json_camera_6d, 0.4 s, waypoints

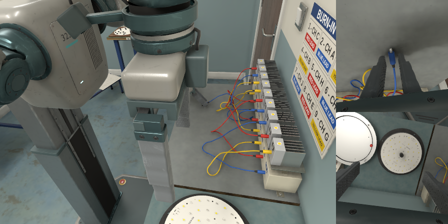R 11 58 322, 9 78 62, 21 -63 75, 128. L 196 -54 1155, 67 56 47, -3 -62 78, 25. Base. Camera 720, -9 -78 -62
{"right": {"position": [0.011, 0.058, 0.322], "rotation": [-0.973, -0.063, 0.223, 0.213, -0.627, 0.749], "gripper": 0.128}, "left": {"position": [0.196, -0.054, 1.155], "rotation": [-0.738, 0.540, 0.405, -0.028, -0.624, 0.781], "gripper": 0.025}, "base": [0.000, 0.000, 0.000]}

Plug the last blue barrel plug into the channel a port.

{"right": {"position": [0.011, 0.058, 0.322], "rotation": [-0.973, -0.063, 0.223, 0.213, -0.627, 0.750], "gripper": 0.128}, "left": {"position": [0.196, -0.048, 1.161], "rotation": [-0.737, 0.540, 0.405, -0.028, -0.624, 0.781], "gripper": 0.025}, "base": [0.000, 0.000, 0.000]}
